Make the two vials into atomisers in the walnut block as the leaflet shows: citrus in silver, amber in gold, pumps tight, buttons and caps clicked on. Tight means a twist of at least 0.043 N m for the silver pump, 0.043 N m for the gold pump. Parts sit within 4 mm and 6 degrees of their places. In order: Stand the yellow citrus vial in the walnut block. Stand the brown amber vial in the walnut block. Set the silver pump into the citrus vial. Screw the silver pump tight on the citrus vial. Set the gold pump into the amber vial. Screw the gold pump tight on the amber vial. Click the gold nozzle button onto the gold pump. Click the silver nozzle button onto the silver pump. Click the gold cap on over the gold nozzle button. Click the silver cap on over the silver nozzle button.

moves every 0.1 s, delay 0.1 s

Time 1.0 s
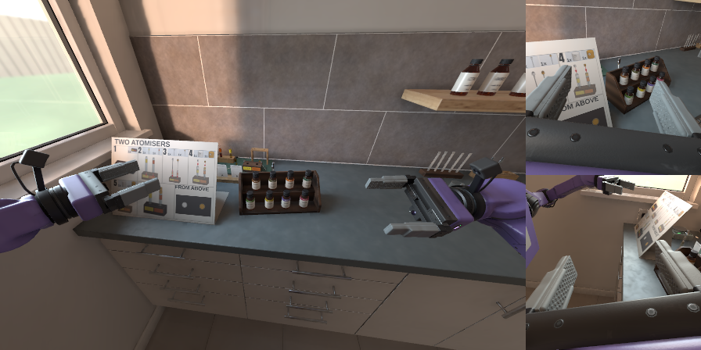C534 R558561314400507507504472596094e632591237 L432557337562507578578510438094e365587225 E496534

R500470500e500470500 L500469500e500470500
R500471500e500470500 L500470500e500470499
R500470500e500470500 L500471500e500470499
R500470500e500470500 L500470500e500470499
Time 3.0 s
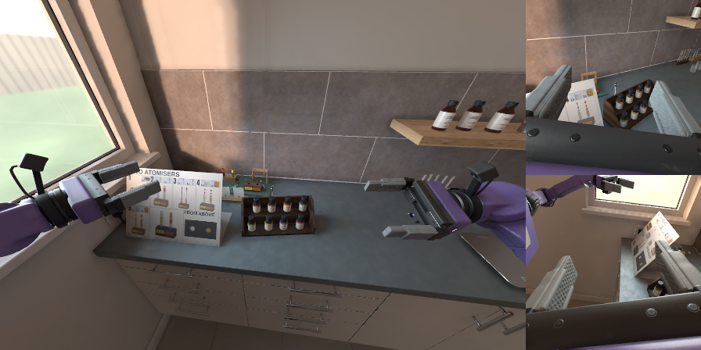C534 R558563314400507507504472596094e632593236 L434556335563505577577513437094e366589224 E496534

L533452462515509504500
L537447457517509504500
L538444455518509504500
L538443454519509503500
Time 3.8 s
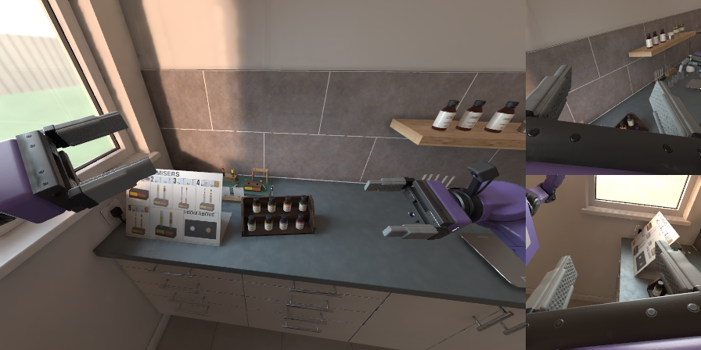C534 R558563314400507507504472596094e632593236 L457521307577483562562544435094e365581227 E496534

L520471476510504501500
L513481484507503500500
L506490492
hold
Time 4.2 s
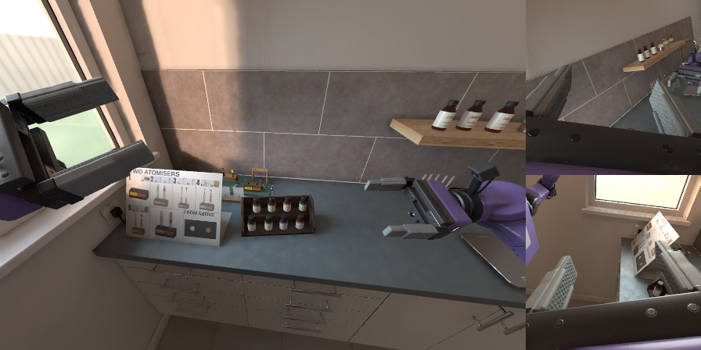C534 R558563314400507507504472596094e632593236 L462513300579478557559550437094e365576229 E496534

hold
L500499500
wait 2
Re501495498
hold
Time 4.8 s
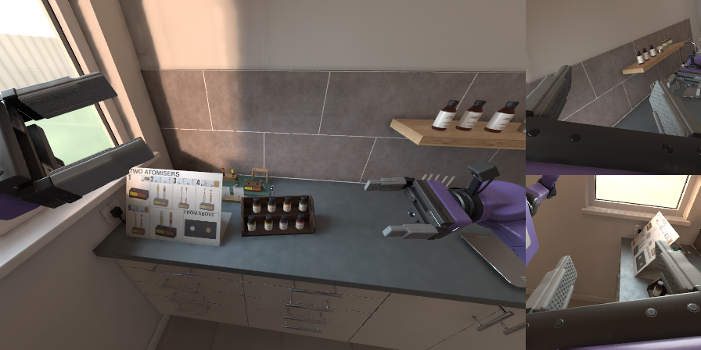C534 R558563314400507507504472596094e632593236 L462513300579478557559550437094e365576229 E496534

Re502488496
Re502487495
hold
Re501488497
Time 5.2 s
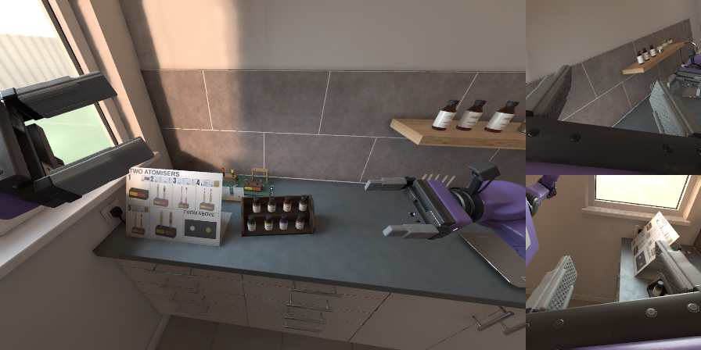C534 R558563314400507507504472596094e633589235 L462513300579478557559550437094e365576229 E496534

Re501489497
hold
hold
hold
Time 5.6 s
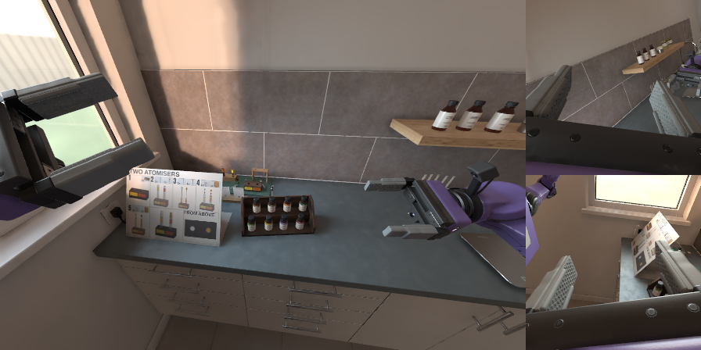C534 R558563314400507507504472596094e633586234 L462513300579478557559550437094e365576229 E496534

hold
hold
B500500507
B500500521
R499500500 B500500540
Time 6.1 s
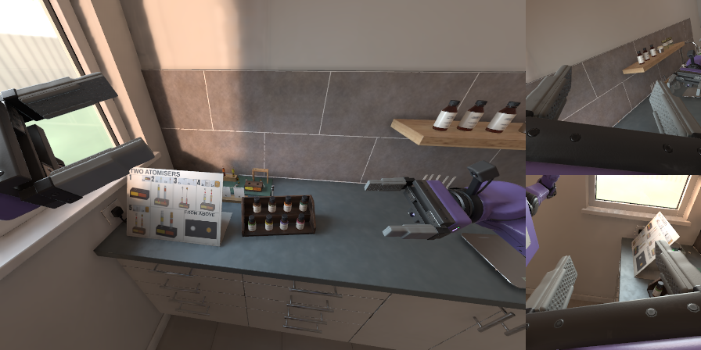C534 R558563314400507507504472596094e633586234 L462513300579478557559550437094e365576229 E496534

B500500556
R497500501 L497500499 B500500567
B500500574
B500500576
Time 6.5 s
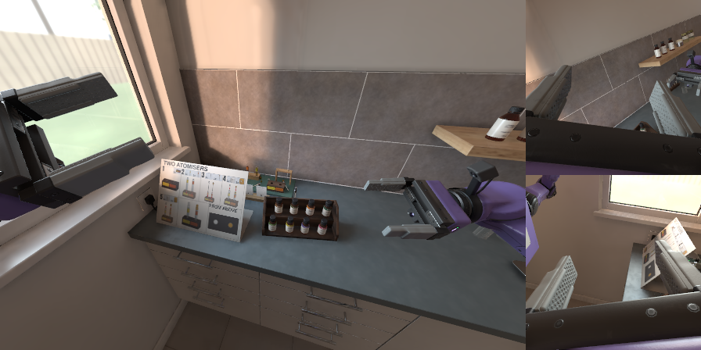C534 R557563314400507507504472596094e633586234 L462513300579478557559550437094e365576228 E496534

L500500499 B500500574
B500500567
B500500557
B500500542
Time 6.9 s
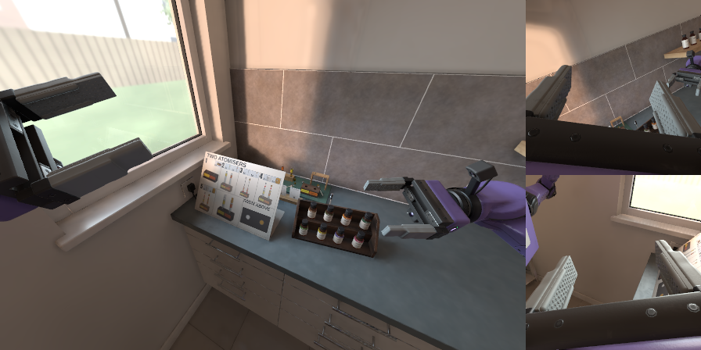C534 R557563314400507507504472596094e633586234 L462513300579478557559550437094e365576228 E497534

L501500501 B500500525
B502500511
R502500499 L503500501 B510500512
B522500524
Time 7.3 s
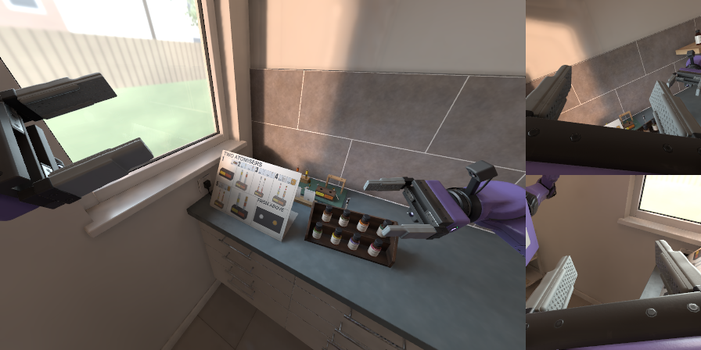C534 R557563315400507507504472596094e633586235 L462513300579478557559550437094e365576230 E496534

L500501503500500500500 B535501541
R497501507 B546502555
L496502507 B555503566
B562504574
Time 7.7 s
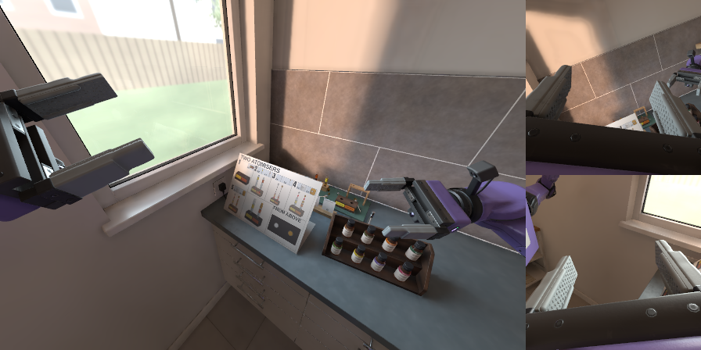C534 R557563314400507507505472596094e633586234 L462513300579478557559550437094e365576229 E496534

R498500501 B566505579
L498500499 B569505581
B568505579
B565505575
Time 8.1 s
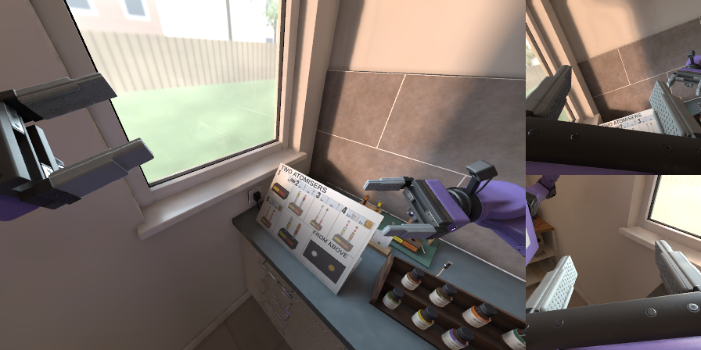C534 R557563314400507507504472596094e633586234 L462513300579478557559550437094e365576228 E496534

B558504570
L499499497 B550503558
B540502546
R501498495 B529501532
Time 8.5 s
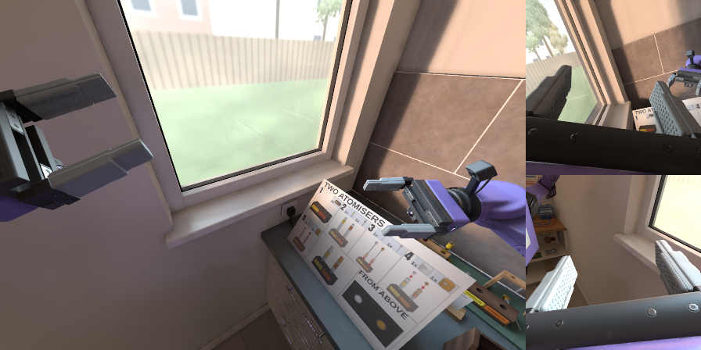C534 R557563314400507506504473596094e633586233 L462513300579478557559550437094e365576227 E497534

B515501517
R502499496 L502499497
R503499495
hold
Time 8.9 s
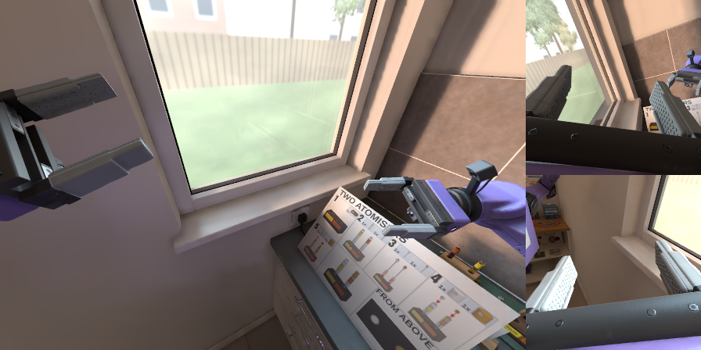C534 R557563314400507506504472596094e633586234 L462513300579478557559550437094e365576228 E496534

hold
hold
hold
hold
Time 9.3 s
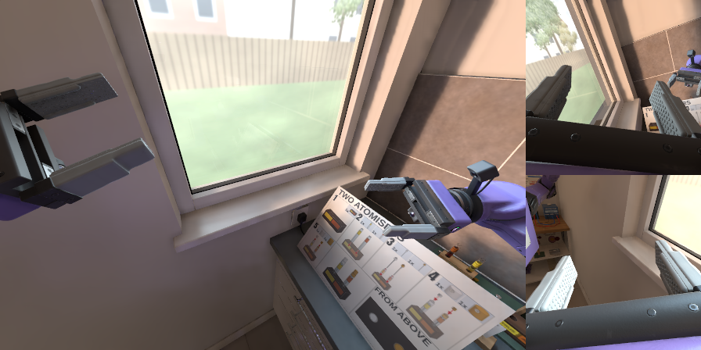C534 R558563314400507507504472596094e633586233 L462513300579478557559550437094e365576228 E496534

hold
L501499498
hold
hold
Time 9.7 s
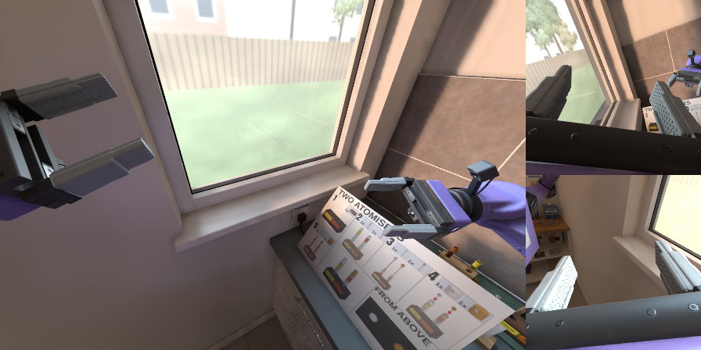C534 R558563314400507507504472596094e633586234 L462513300579478557559550437094e365576229 E496534

hold
E498500
E483500
E456499
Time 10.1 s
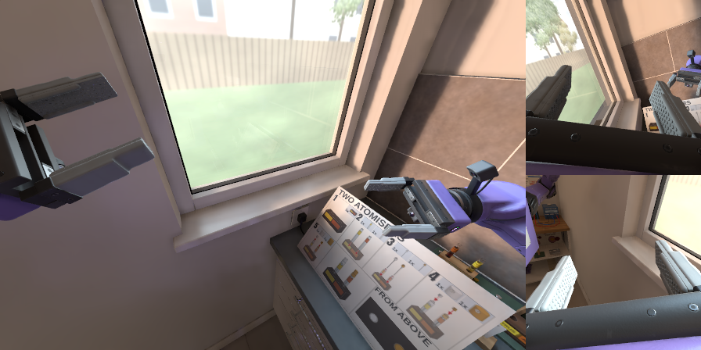C534 R557563315400507506503472596094e633586235 L462513300579478558560550438094e365576227 E496534

E421499
E387499
E361499
E345498
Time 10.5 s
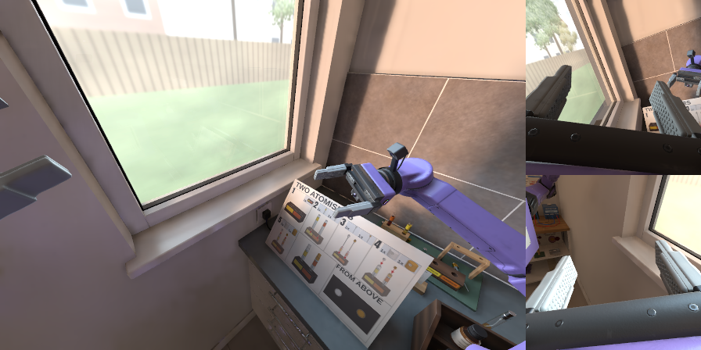C534 R521563330405507469468472591094e621586284 L437513281552478582579550464094e374576178 E474533

E340498
E348498
E367498
E397499
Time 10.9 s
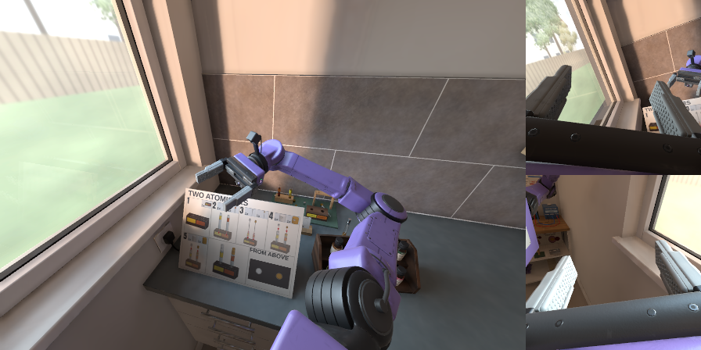C534 R456563323442507419421472555094e564587344 L418513234494478597585550517094e427576114 E438533

E434499
hold
hold
hold
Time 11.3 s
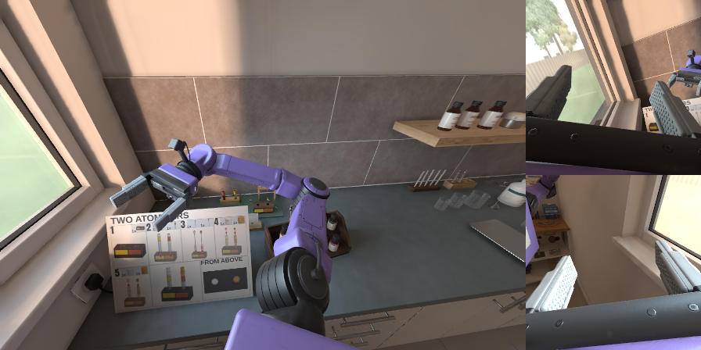C533 R436563310461507408411472536094e536587355 L418514216472478593579550535094e454576100 E426533

hold
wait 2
R498503509501504494460
R495507519501509486460
R491514535502517474460
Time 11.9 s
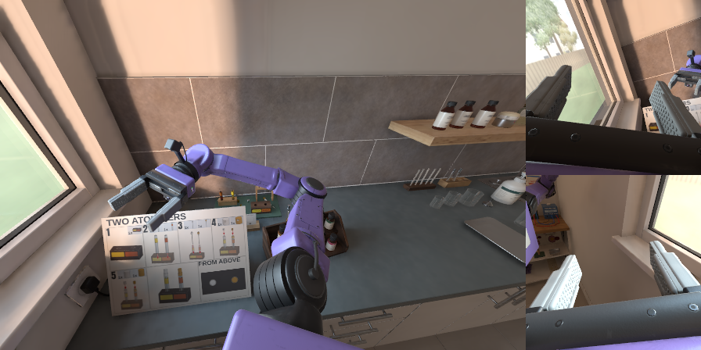C533 R435564311460509409410475537067e536587356 L418514215472478593579550536094e455576100 E425533

R489521548502523465472
R490526559502529460500
R493530564502532458500
R499533568501535459500
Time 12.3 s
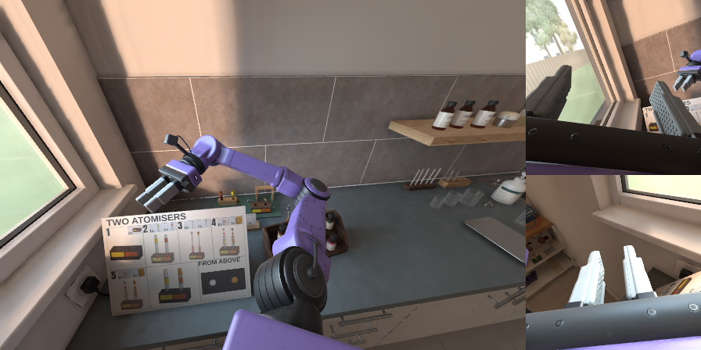C533 R432571327445528421419507559026e538587355 L418514215472478593579550536094e454576100 E425533

R505536570501537460500
R513538573500540462500
R520540574501541464500
R527542575501542467500e516497493
